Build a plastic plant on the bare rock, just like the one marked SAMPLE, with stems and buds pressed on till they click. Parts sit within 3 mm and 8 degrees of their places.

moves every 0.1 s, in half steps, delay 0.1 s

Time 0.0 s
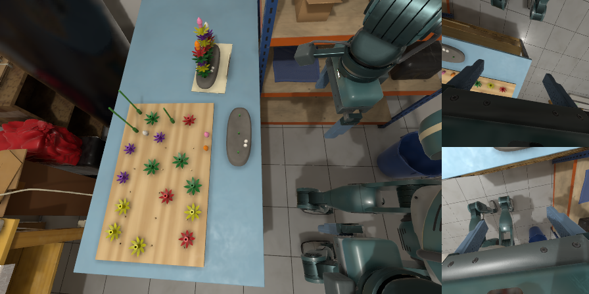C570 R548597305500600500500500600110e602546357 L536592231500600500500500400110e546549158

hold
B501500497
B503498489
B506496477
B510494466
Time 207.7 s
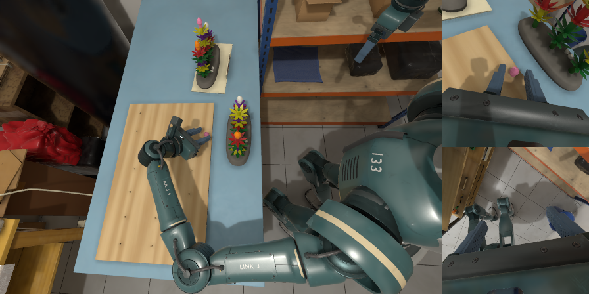C570 R602622368501600500573500568110e676571364 L472660322555564553569500428035e475626225

L508514506
hold
hold
L500500500500500500465
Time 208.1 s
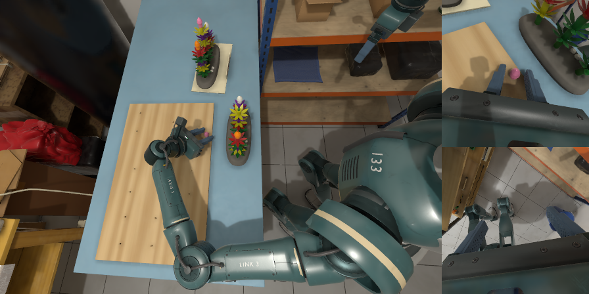C570 R602622368501600500573500568110e676571364 L474663323555564553569500428035e475627226

hold
hold
hold
hold
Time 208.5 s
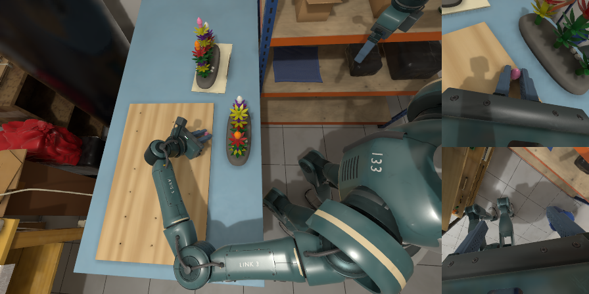C570 R602622368501600500573500568110e676571364 L474663323555564553569500428017e475627226

hold
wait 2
L500476500
L500448500
L500424492
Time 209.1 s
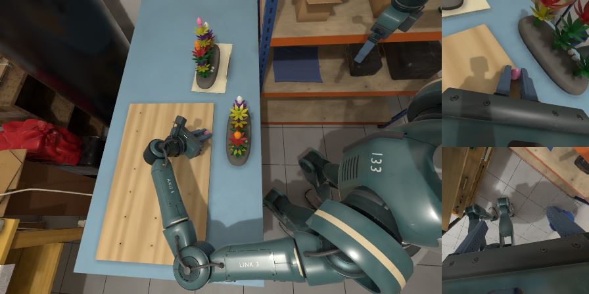C570 R602622368501600500573500568110e676571364 L474660323555564553569500428016e475627226

L503416482
L512408469500498500500e501460466
L527404463
L542406467500498500500
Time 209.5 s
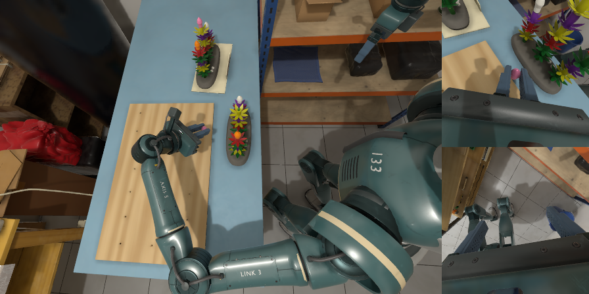C570 R602622369501600500573500568110e676571364 L475642319554564554570500429016e474620223

L555410480
L565412496499498498500
L570418505
L568432511500498500500
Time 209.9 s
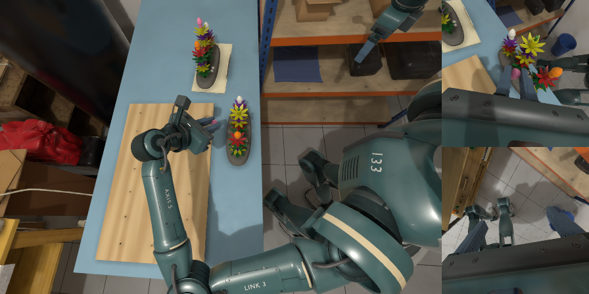C570 R602622368501600500573500568110e676571364 L487623315554564555571500430016e475614217

L558446514
L537468512
L516486506
hold
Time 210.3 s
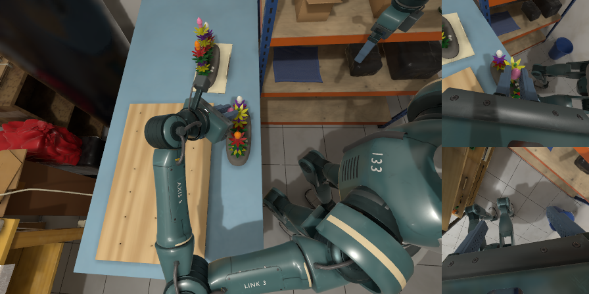C570 R602622368501600500573500568110e676571364 L498614318553565555572500430016e474610220

hold
hold
L511502516
L522502527
L524504526
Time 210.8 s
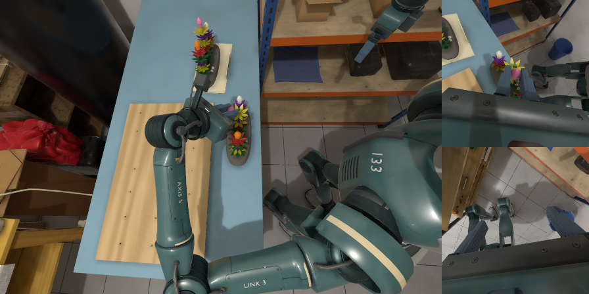C570 R602622368501600500573500568110e676571364 L498613319553564555572500430016e474610221

L518506518
L511508509
L504508505
L501506502
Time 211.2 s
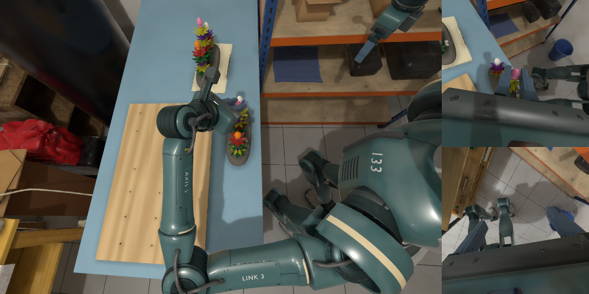C570 R602622368501600500573500568110e676571364 L502615323553564555572500430016e474610225

L501506502
L502506499
L502506499
L500506500
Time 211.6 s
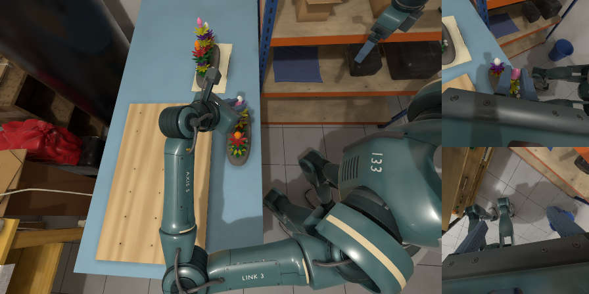C570 R602622368501600500573500568110e676571364 L503616323553564555572500430016e474611225

L500508500
hold
hold
L500500500
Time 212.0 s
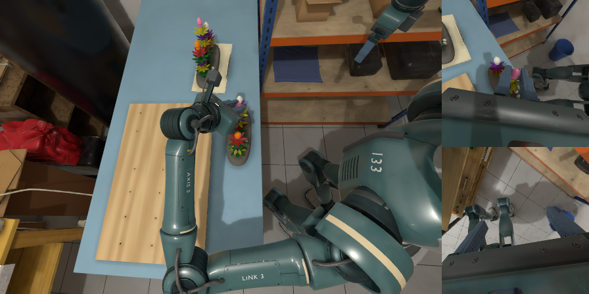C570 R602622368501600500573500568110e676571364 L503617323553564555572500430016e474611224

hold
L500502500
L500506500
L500510500
L500514500
L500518500e501500496
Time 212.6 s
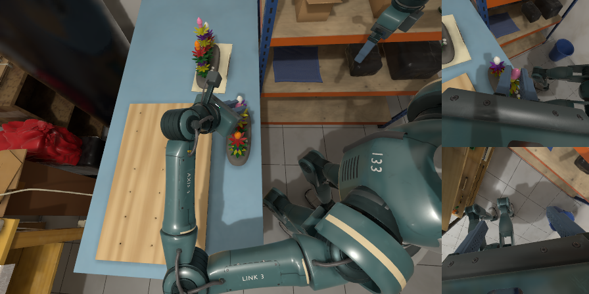C570 R602622368501600500573500568110e676571364 L503618323553564555572500430016e474612224

L500522500e499500496
L500526500e499504498
Le498506501
hold
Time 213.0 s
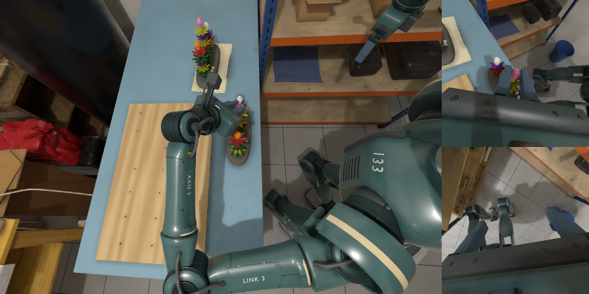C570 R602622368500600500573500568110e676571364 L503618323554563557572501431016e474612223

L498520501
L498514501
L500510500
L500508500
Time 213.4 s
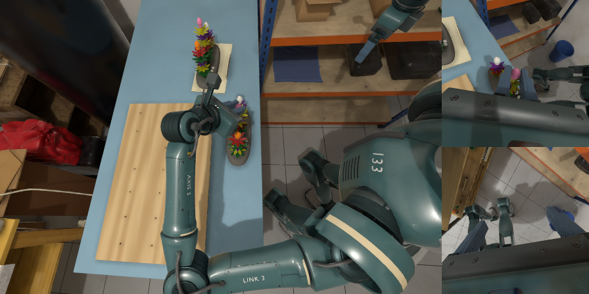C570 R602622368500600500573500568110e676571364 L503618323554563556572501430016e474612223

L500506500
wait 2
L500504500498500501509
L500500500
L500496500
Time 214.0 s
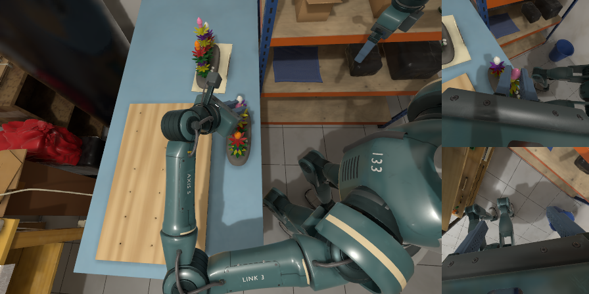C570 R602622368501600500573500568110e676571364 L503618323553564556572500431016e474611223

L500492500
L500492500500500500509
L500492500502500499509
L500492500502500499509
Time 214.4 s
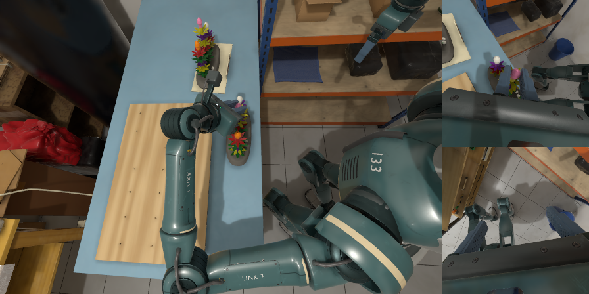C570 R602622368501600500573500568110e676571364 L503618323553565555572500430018e474611224

L500494500502500499509
hold
L500498500500500500509
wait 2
L500494500
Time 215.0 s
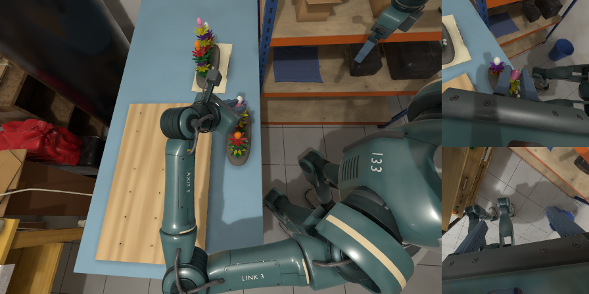C570 R602622368501600500573500568110e676571364 L503617323553564555572500430018e474611224

L500490500
L500490500
hold
hold
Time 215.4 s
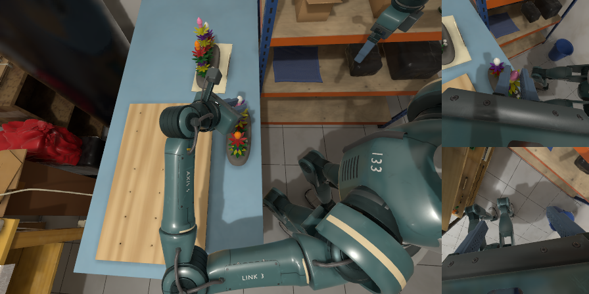C570 R602622368501600500573500568110e676571364 L503616323553564555572500430018e474610225

hold
L498498499500500500517
hold
hold
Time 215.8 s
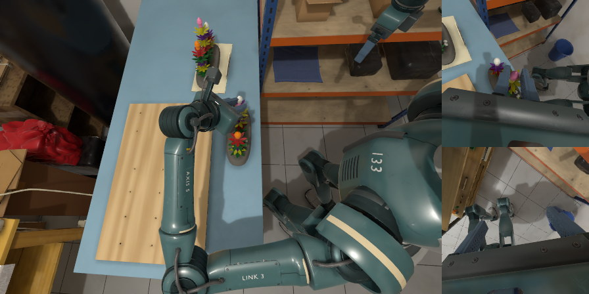C570 R602622368501600500573500568110e676571364 L503615323553564555572500430024e474610225

L500502500
hold
hold
L494494493
L484480482
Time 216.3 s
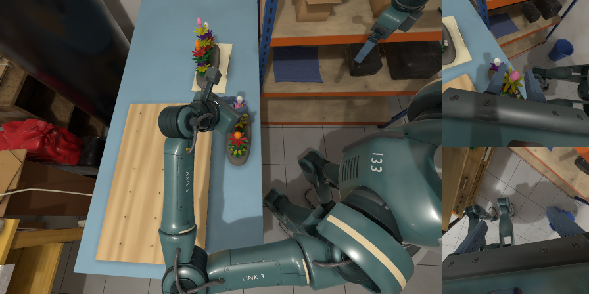C570 R602622368501600500573500568110e676571364 L503615323553564555572500430035e474610225

L468464468
L456452455
L446448445500500500540
L440446438500500500540
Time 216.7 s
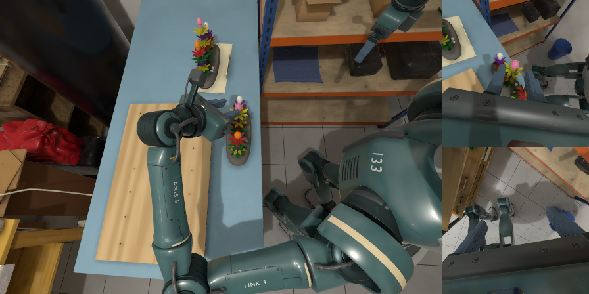C570 R602622368501600500573500568110e676571364 L495607316553564555572500430036e474609221

L443454442500500500540e507482475
L455464453500500500540
L470478469500500500540
L486492487500500500540
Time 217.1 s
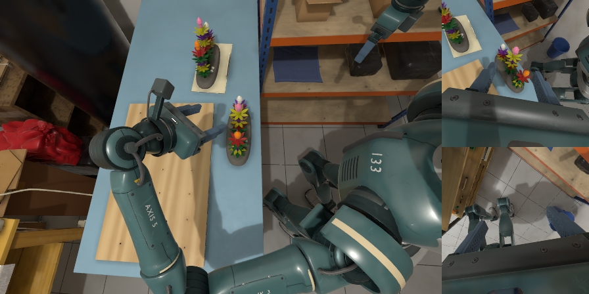C570 R602622368501600500573500568110e676571364 L485598304553564555572500431072e476606216

L497500497498500501534
hold
L501500502500500500500
L501500502
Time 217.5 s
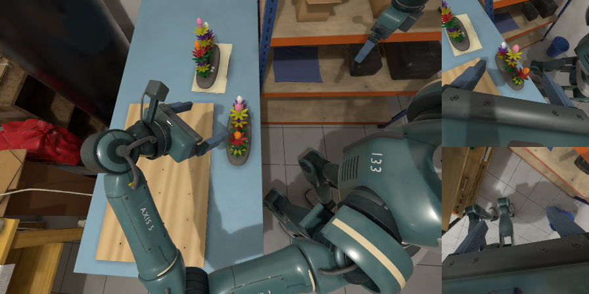C570 R602622368501600500573500568110e676571364 L484598303553565555572500431108e476605215

hold
hold
hold
hold
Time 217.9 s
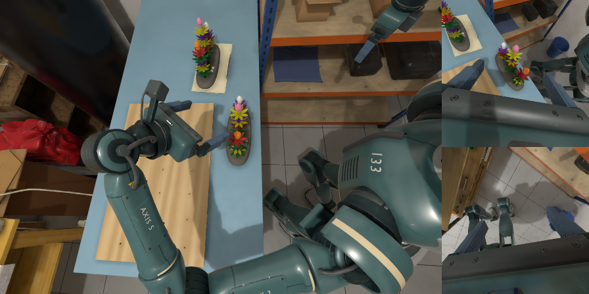C570 R602622368501600500573500568110e676571364 L484598304553564555572500431110e476605215

hold
hold
hold
hold
